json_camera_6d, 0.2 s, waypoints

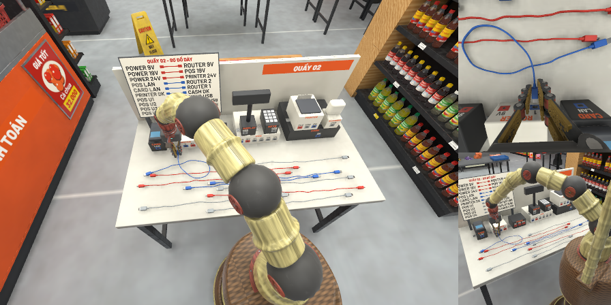R -280 -1 1084, -1 58 82, -99 8 -7, 14. Base. Camera 1733, 0 -58 -82
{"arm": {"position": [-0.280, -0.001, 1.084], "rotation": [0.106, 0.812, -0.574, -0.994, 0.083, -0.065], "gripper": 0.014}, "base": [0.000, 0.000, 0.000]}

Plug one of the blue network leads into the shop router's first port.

{"arm": {"position": [-0.281, -0.009, 1.090], "rotation": [0.106, 0.814, -0.571, -0.994, 0.083, -0.066], "gripper": 0.000}, "base": [0.001, 0.000, 0.000]}
